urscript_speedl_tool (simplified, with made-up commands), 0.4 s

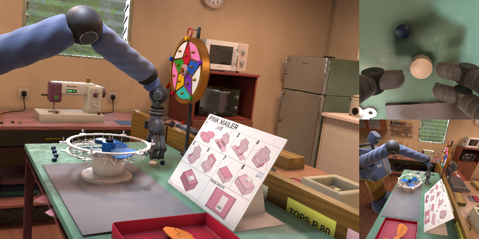R -68 432 1599, 0 100 0, 36 0 -93, 35, tips 0 -29 159, 15 29 160, -15 28 160. Base. Camera 1333, 2 16 99, 99 -10 0

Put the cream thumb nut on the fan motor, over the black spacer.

speedl(in_tool([0.007, 0.003, 0.065, 0.00, 0.00, 0.00]), a=5)
rq_move(195)
set_thumb([0.000, 0.000, 0.000])
set_index([0.000, 0.000, 0.000])
set_middle([0.000, 0.000, 0.000])
set_base([0.000, 0.000, 0.000])
